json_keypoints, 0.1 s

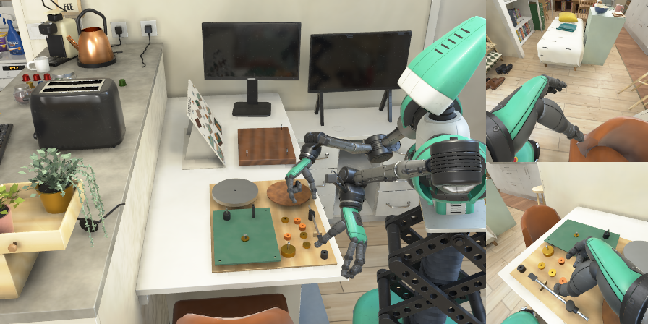R 458 19 128, -32 53 -78, 85 52 1, 41, tips 15 6 125, 15 80 126, 6 44 75, -10 40 67, -22 39 60. L 347 412 215, 50 35 -79, 65 -76 7, 96, tips 15 12 123, 21 -106 124, 4 -106 125, -13 -107 122, -28 -104 102. Base. Camera 359 1374 1034, 19 -85 -49, -98 -21 -2
{"right": {"points": [495.8, -45.1, 221.9, 431.7, 2.7, 127.4, 483.7, 34.7, 128.0], "thumb": [15.3, 6.0, 124.6], "index": [15.2, 80.2, 125.5], "middle": [5.9, 43.8, 74.8], "ring": [-9.6, 40.4, 66.5], "little": [-21.7, 38.6, 59.5]}, "left": {"points": [286.9, 369.7, 309.9, 384.5, 368.2, 219.2, 309.5, 456.3, 211.2], "thumb": [15.0, 12.0, 123.1], "index": [21.1, -105.6, 124.2], "middle": [4.0, -106.2, 125.3], "ring": [-12.6, -106.9, 121.5], "little": [-28.1, -104.4, 102.2]}, "base": [0.0, 0.0, 0.000]}

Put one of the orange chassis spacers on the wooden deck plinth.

{"right": {"points": [495.8, -45.5, 210.3, 437.0, 5.6, 115.9, 478.3, 31.0, 116.4], "thumb": [15.3, 17.2, 124.6], "index": [15.2, 75.0, 125.5], "middle": [6.0, 43.8, 74.7], "ring": [-9.6, 40.4, 66.4], "little": [-21.5, 38.6, 59.4]}, "left": {"points": [286.8, 369.7, 310.0, 384.4, 368.1, 219.2, 309.4, 456.3, 211.2]}}
